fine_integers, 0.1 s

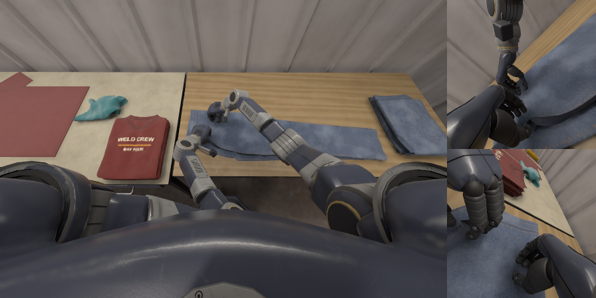R 579 44 839, 1 0 -100, 37 93 0, 15, tips 15 32 124, 21 62 125, 4 62 125, -13 62 122, -28 65 109. L 455 84 864, 23 -7 -97, -93 29 -24, 22, tips 15 -28 124, 21 -66 126, 4 -66 126, -12 -66 122, -27 -69 109. Base. Head 0 66. Camera 91 -1 1538, 41 0 -91, 0 -100 0
57880,4436,83870,5878,30774,-6,1520,1502,3178,12430,2084,6192,12534,405,6205,12528,-1264,6247,12172,-2785,6492,10936,45480,8379,86424,-17640,24023,-2958,2245,1518,-2845,12414,2105,-6612,12574,425,-6568,12556,-1232,-6639,12175,-2707,-6857,10943,0,0,0,15,11499

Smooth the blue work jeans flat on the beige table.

57814,4395,83399,5864,30816,-47,1651,1413,3303,12397,2007,6566,12551,401,6309,12585,-1270,6261,12109,-2765,6531,10924,45674,8442,85875,-17635,24025,-2952,2259,1529,-2812,12421,2102,-6606,12575,424,-6561,12559,-1234,-6632,12178,-2709,-6839,10941,1,16,1,9,11490
